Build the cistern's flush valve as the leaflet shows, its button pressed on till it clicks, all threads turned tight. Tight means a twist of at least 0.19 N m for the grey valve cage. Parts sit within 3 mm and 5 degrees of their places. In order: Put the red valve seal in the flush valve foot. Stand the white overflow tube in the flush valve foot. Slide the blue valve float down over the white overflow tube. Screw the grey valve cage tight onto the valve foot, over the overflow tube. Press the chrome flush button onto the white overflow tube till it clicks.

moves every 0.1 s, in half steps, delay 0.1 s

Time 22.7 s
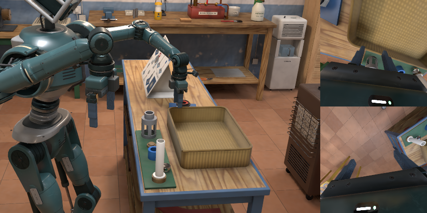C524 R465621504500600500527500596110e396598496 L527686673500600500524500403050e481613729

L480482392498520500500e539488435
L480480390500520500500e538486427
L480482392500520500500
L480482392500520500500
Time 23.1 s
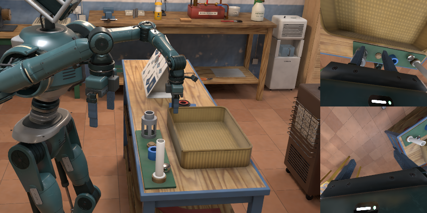C524 R465621504500600500527500596110e396598496 L522682649500600500509500400050e490611715

L480482390498520500500
L478482390498520500500
L478482390500520500500
L478482390500520500500
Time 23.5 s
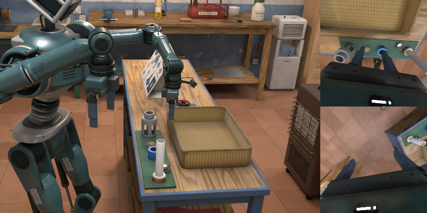C524 R465621504500600500527500596110e396598496 L517678626500600500494500400050e495610696

L480482390500520500500
L480482392498520500500
L478482392498522500500
L478484394500522500500
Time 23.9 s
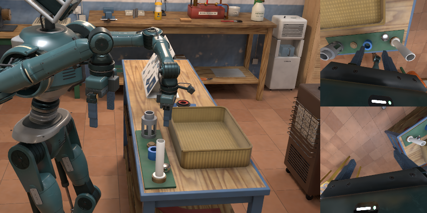C524 R465621504500600500527500596110e396598496 L513674602499600500479500402050e497609675

L478486396500520500500
L481490403500516500500
L486492427498512498500
L490494449498508498500
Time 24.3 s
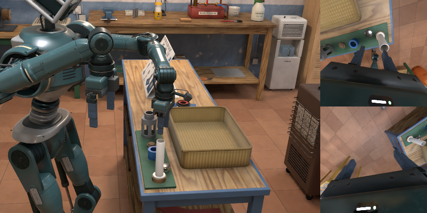C524 R465621504500600500527500596110e396598496 L508672581499600501465500406050e491610653

L497498476
hold
L500500502500500500500
L500500502
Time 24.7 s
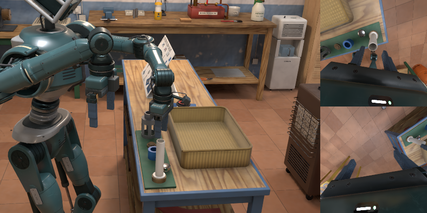C524 R465621504500600500527500596110e396598496 L507671574500600500462500408050e488610646

L500504500
L500518500498500500500
L500538502
L502558504
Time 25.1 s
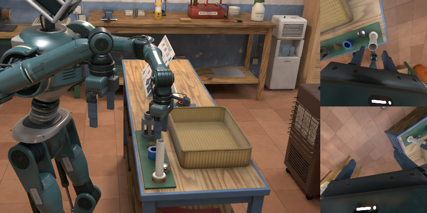C524 R465621504500600500527500596110e396598496 L507672574500600500462500408050e489611646

L500570502
L500566500
L500554500
L500540500
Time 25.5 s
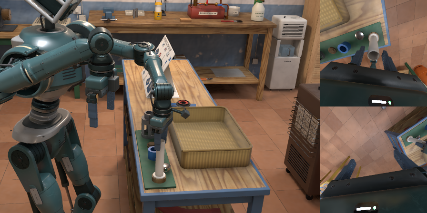C524 R465621504500600500527500596110e396598496 L507685574499600499462499408050e489618646

L500528500
L500516500
hold
hold
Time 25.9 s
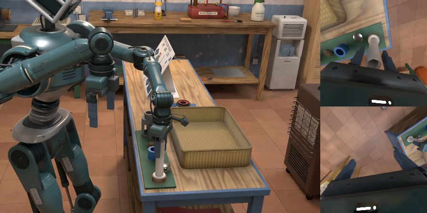C524 R465621504500600500527500596110e396598496 L507692574499600499462499408050e488622645

hold
L500498500498500500492
hold
L500500500500500500500
L500500500500500500492
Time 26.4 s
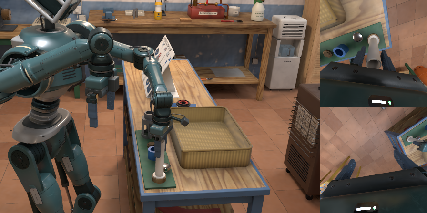C524 R465621504500600500527500596110e396598496 L507692574499600498462498408042e488622646

hold
L500500500500500500492
hold
hold
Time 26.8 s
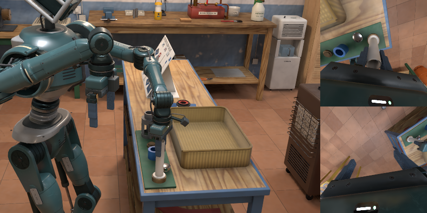C524 R465621504500600500527500596110e396598496 L507692574499600498462498408031e488622646

hold
L500500500500500500492
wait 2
L500480500
L500460502
L504440520500494500500
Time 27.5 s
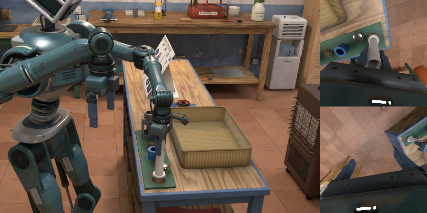C524 R465621504500600500527500596110e396598496 L507689574500600498462498408031e488621646

L509432541502488500500
L516442569500482500500
L518458591500478500500e529458593
L519466600502474502500e523464596
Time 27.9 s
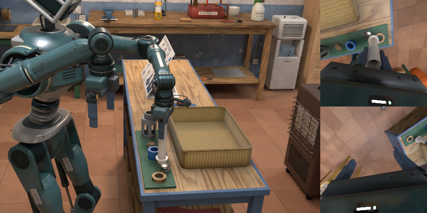C524 R465621504500600500527500596110e396598496 L509677585500600499471499404031e493613656

L520464602502474502500
L519464602502472500500
L520466602502472500500
L520466602502472500500
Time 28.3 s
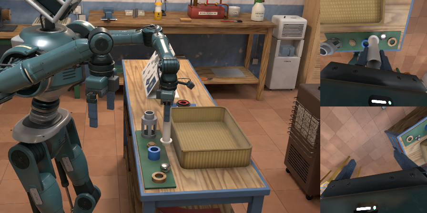C524 R465621504500600500527500596110e396598496 L513669607500600499491499400031e496606677

L521468602502474500500
L522474604500476500500
L520484604500476502500
L520492606500474502500
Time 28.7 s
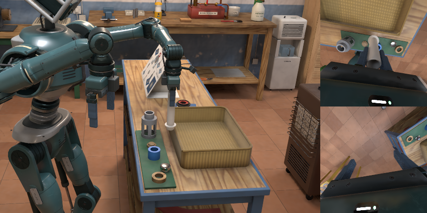C524 R465621504500600500527500596110e396598496 L518663629500600500510500400031e495603697

L520498606502472500500
L520500606502470500500
L520500606500472500500e462500575
L522500606500472500500
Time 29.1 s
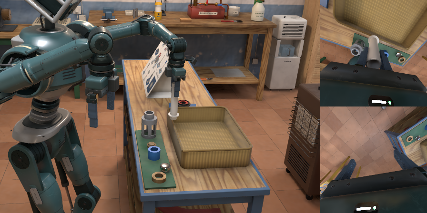C524 R465621504500600500527500596110e396598496 L522663651500600500530500405031e488604716

L520500606500472500500
L520500606502472500500
L520498606502472500500
L520498606500472500500
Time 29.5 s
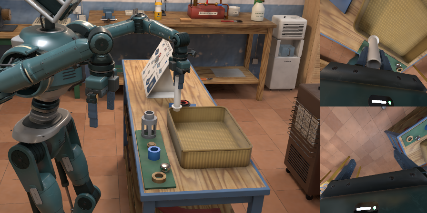C524 R465621504500600500527500596110e396598496 L527663674500600500549500413031e479605730

L520500606500474500500
L520502606500474500500
L520504606500472500500
L520510604502472500500e472504523
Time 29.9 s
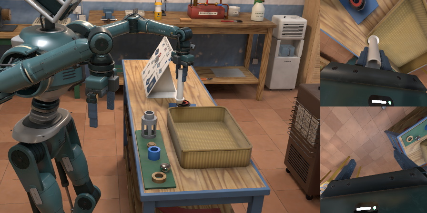C524 R465621504500600500527500596110e396598496 L531663697500600499566500425031e471608739

L520516604502472500500
L520524604500472500500
L519530600500474500500
L519534597502476500500
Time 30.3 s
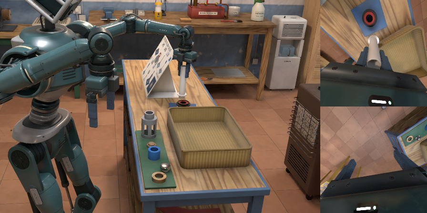C524 R465621504500600500527500596110e396598496 L536667719500600499580500440031e465610744

L516532587502478500500
L511524565500484500500
L509516543500488500500
L504508520
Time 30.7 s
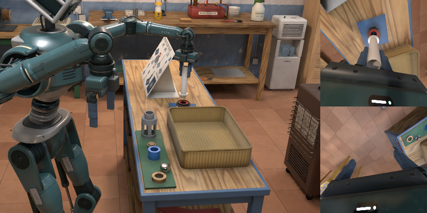C524 R465621504500600500527500596110e396598496 L539673736500600499588500452031e465612745

hold
hold
hold
hold
L502516502
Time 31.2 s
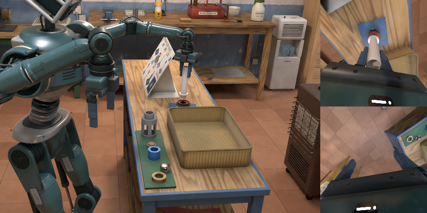C524 R465621504500600500527500596110e396598496 L539674737500600500588500453031e465612744

L502534504498500498500
L502538504
L502528502
L502524500
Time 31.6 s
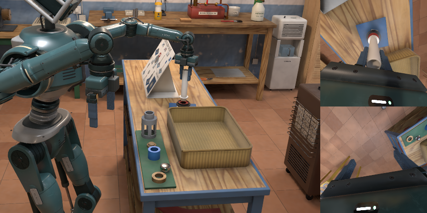C524 R465621504500600500527500596110e396598496 L540679738500600499589499453031e465614744

L500524500
L500526500
L500526500
L500518500
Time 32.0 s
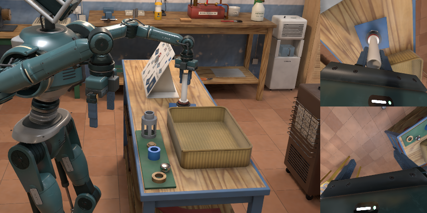C524 R465621504500600500527500596110e396598496 L540684738500600499589499453031e466615744

hold
hold
hold
L500504500498500498527
